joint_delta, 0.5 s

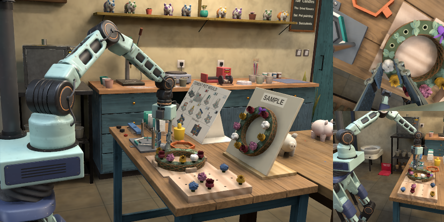R joints -48 55 -30 81 31 52 -29, 540 291 72, 1 0 -100, 62 -78 0, 33. Torso joints 369. Base. Camera -99 -1051 551, 43 88 -21, 90 -43 3

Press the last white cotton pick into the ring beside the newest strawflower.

R503506503495499501501513
